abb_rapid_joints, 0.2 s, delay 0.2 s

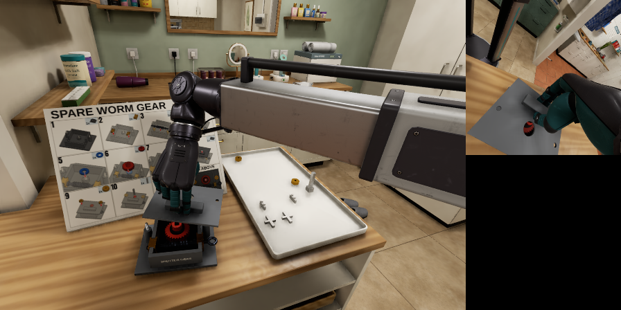R joints -57 88 208 31 -102 -122, 323 586 967, 6 10 -99, -100 1 -6, 17, tips 15 30 122, 24 62 123, 7 62 123, -8 28 64, -17 31 57. Torso joints 696. Base. Camera -37 476 1297, 87 3 -50, 6 -100 4
MoveAbsJ [-57.1,88.3,208.2,31.5,-101.6,-121.8], vmax, fine, tool0;
g_MoveTo 16.6;
Set_thumb [15.4,30.1,122.3];
Set_index [24.0,61.5,122.7];
Set_middle [6.6,61.9,123.0];
Set_ring [-8.1,28.3,64.4];
Set_little [-17.3,30.6,56.7];
Set_torso [696.1];
Set_base [0.0,0.0,0.0];

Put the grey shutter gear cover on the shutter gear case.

MoveAbsJ [-61.0,86.4,236.3,28.5,-106.8,-126.3], vmax, fine, tool0;
g_MoveTo 1.6;
Set_thumb [17.4,55.1,112.3];
Set_index [22.0,52.5,120.7];
Set_middle [5.8,51.5,118.8];
Set_ring [-8.3,28.4,62.8];
Set_little [-16.8,30.6,57.5];
